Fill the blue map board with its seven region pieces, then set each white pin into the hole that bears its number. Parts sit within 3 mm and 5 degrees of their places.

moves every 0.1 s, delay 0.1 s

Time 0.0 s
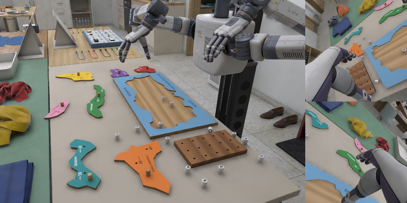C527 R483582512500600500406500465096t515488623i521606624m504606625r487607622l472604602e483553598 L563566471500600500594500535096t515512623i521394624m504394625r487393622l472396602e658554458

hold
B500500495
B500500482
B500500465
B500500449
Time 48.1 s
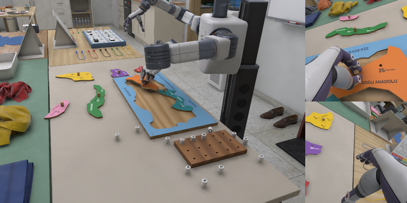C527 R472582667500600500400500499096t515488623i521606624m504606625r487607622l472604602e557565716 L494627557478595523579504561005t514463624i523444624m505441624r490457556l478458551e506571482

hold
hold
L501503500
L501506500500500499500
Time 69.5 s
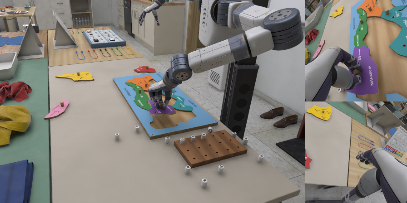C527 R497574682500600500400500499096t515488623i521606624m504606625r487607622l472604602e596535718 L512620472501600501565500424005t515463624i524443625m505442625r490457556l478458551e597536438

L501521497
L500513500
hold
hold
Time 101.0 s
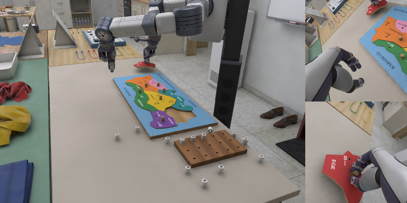C527 R494624634499600500475500597006t515537624i524559625m506557625r490540560l479540555e509547684 L455597524500600500519500402023t515473625i524434625m507434625r490460566l479461560e532536474

R500489500e498485497
Re499493498
Rr500501498l500501498
hold
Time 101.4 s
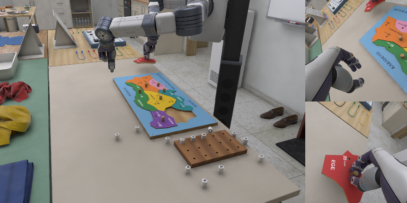C527 R494619634499600500475500597006t515537624i524559625m506557625r490541558l478541553e508541684 L455597524500600500519500402023t515473625i524434625m507434625r490460566l479461560e532536474

B500500501
Rr499501499 B499502506
B497504517
B495506530
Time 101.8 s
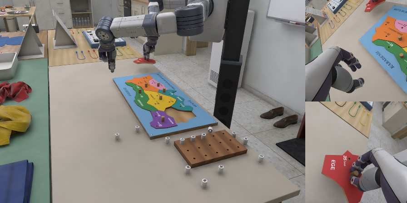C527 R494619632500600500474500596006t515537624i524559625m506557625r490542556l478542551e508541683 L456597522500600500520500402023t515472625i524434625m507434625r490460566l479461560e533536474

B493509542
B491512552
B490514561
B490516568
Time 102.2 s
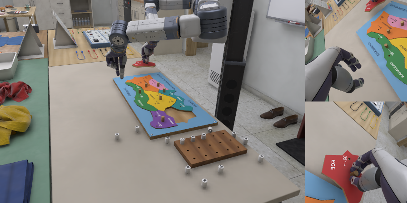C527 R493619614500600500461500592006t515537624i524559625m506557625r489542556l478542551e501541669 L470597499500600500533500406023t515472625i524434625m507434625r490460566l479461560e550536463

B490518573
B490519576
B491520577
B493520575
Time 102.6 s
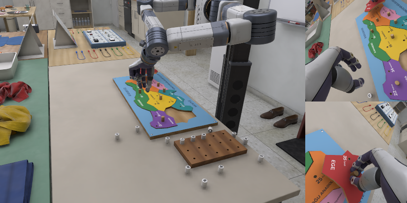C527 R495619583500600500441500581006t515537624i524559625m506557625r489542556l478542551e491541639 L498597466500600500553500415023t515472625i524434625m507434625r490460566l479461560e584536450

B494519571
B496517565
B497516558
B498513549
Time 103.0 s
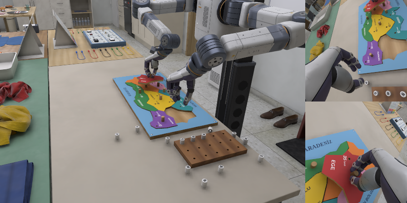C527 R502619555500600500426500567006t515537624i524559625m506557625r489542556l478542551e486541608 L529597441500600500570500429023t515472625i524434625m507434625r490460566l479461560e617536443

B499510538
B500507527
B500504514
hold
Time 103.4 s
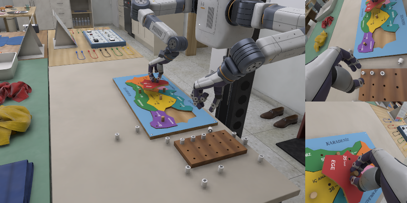C527 R507619541500600500419500559006t515537624i524558625m506557625r489542556l478542551e485541590 L546597431500600500577500436023t515472625i524434625m507434625r490460566l479461560e636536442

hold
hold
hold
hold
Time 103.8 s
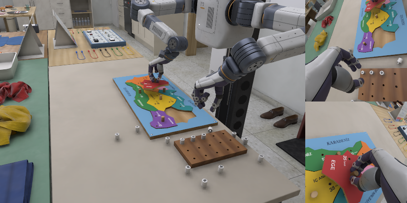C527 R506619541500600500419500559006t515537624i524558625m506557625r489542556l478542551e485541589 L546597431500600500577500436023t515472625i524434625m507434625r490460566l479461560e637536442

R504500491500491500500e501507499
R507500484500481500500e503517498
R509500480500477500500e504519497
R508500478500476501500e503518499
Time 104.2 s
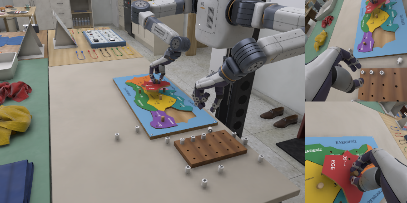C527 R508619537500600500410500543006t515537624i524558625m506557625r489542556l478542551e486544588 L546597431500600500577500436023t515472625i524434625m507434625r490460566l479461560e637536442

R508500478499475501500e503517500
R509500478499475500500e503516501
R509500478499476500500e503515501
R509499478499476500500e503517503
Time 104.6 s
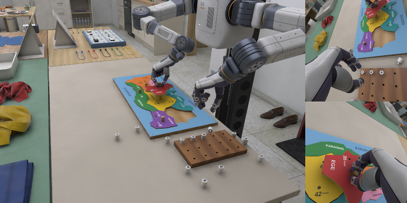C527 R512619527500600500400500508006t515537624i524558625m506557625r489542556l478542551e487552588 L546597431500600500577500436023t515472625i524434625m507434625r490460566l479461560e637536442

R509500479499475500500e502517505
R509500479499475500500e501511504
R509500479499476501500e501505501
R509500478499475500500e501505502
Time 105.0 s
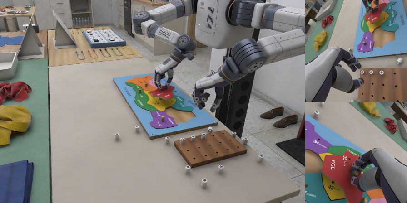C527 R516619517500600499404500471006t515537624i524558625m506557625r489542556l478542551e488558589 L546597431500600500577500436023t515472625i524434625m507434625r490460566l479461560e637536442

R509500478499475500500e499500502
R508499478499476500500e498494500
R508499478499476500500e499496500
R508500478499476500500e500501501
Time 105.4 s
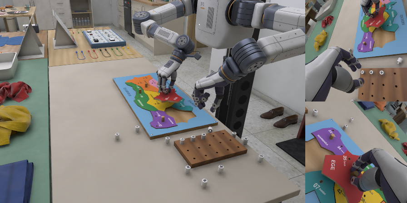C527 R519619508500600499421499439006t515537624i524558625m506557625r489542556l478542551e488558589 L546597431500600500577500436023t515472625i524434625m507434625r490460566l479461560e637536442

R509500478499475499500e500504502
R509500478499475499500e501508503
R508500479500476500500e504514502
R508500479499476500500e506519502
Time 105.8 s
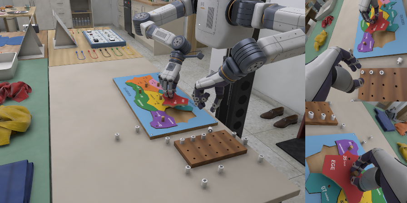C527 R523619498500600498448499414006t515537624i524558625m506557625r489542556l478542551e489559589 L546597431500600500577500436023t515472625i524434625m507434625r490460566l479461560e637536442

R509500478499475499500e508520500
R508501478499476499500e509519498
R507508482499480500500e510517496
R506516486499484500500e509513495
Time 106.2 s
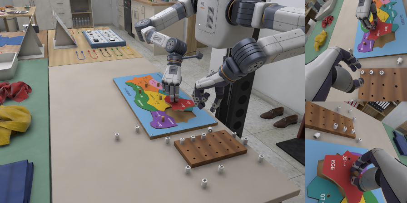C527 R526619489501600498482498402006t515537624i524558625m506557625r489542556l478542551e492567589 L546597431500600500577500436023t515472625i524434625m507434625r490460566l479461560e637536442

R503520492500491500500e507510497
R501522498
R500514500
hold
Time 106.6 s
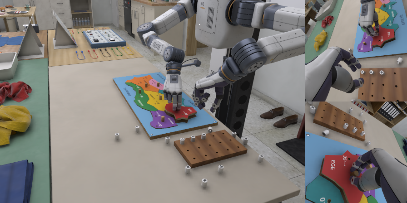C527 R527628486502600499493499400006t515537624i524558625m506557625r489542556l478542551e495572587 L546597431500600500577500436023t515472625i524434625m507434625r490460566l479461560e637536442

hold
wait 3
R500499501
hold
hold
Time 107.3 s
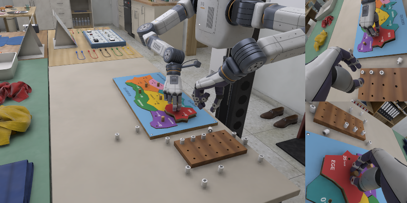C527 R527628486501600498493498400006t515537624i524558625m506557625r489542556l478542551e495572587 L546597431500600500577500436023t515472625i524434625m507434625r490460566l479461560e637536442

hold
R500505500
R500509500
R500510500500500499500
R500507500
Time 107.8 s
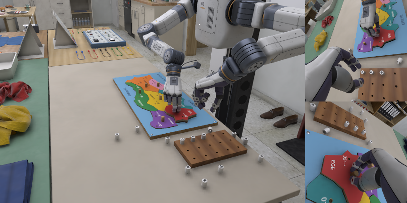C527 R527629486501600498493498400006t515537624i524558625m506557625r489542556l478542551e496573587 L546597431500600500577500436023t515472625i524434625m507434625r490460566l479461560e637536442

R500504500
hold
hold
Rt500507498i499495498m500497499
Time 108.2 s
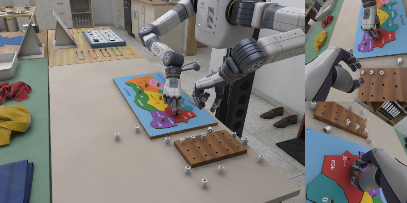C527 R527632486502600498493498400006t515537624i524558625m506557625r489542556l478542551e496574588 L546597431500600500577500436023t515472625i524434625m507434625r490460566l479461560e637536442

R500499500t500502499i500498499m500499499
Rt500499500i500501500m500501500
R500498500t500497500i500504500m500503500
R500493500t500495500i500506500m500505500
R500490500t500492500i500507500m500509500r500500503l500499504
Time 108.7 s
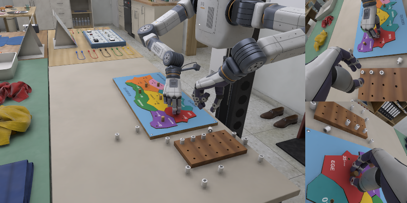C527 R527632486502600498493498400009t515535624i524560625m506558625r489542556l478542551e496574587 L546597431500600500577500436023t515472625i524434625m507434625r490460566l479461560e637536442

R500493500t500494500i500504500m500506500r500499504l500499503
Rr500498507l501498506
Rr500500504l501499503
Rr500500504l500500503
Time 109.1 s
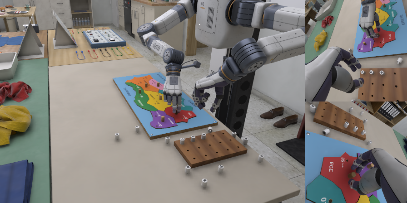C527 R527629486502600498493498400023t515528624i524566625m506566625r490541560l478540554e495572587 L546597431500600500577500436023t515472625i524434625m507434625r490460566l479461560e637536442

R500498500r500500502l500500502 L499502500t500499500
R499486502r500500502 L496513503
R496474506500501500500r500500502 L492527506
R484475522500505500500r500500502l501500501 L487542508
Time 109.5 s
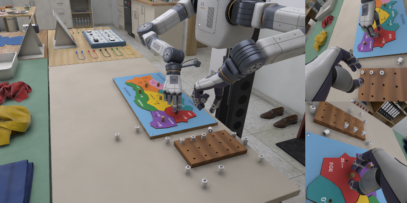C527 R527626486502600498493498400023t515528624i524566625m506566625r490541564l478540558e495571588 L546599431500600500577500436023t515472625i524434625m507434625r490460566l479461560e636536442

R472481538501508500500e479494538 L485551510500499500500
R465488549501510500500r500499501 L487545510
R465490553500511500500 L491532507
R466492554500512500500 L496516503
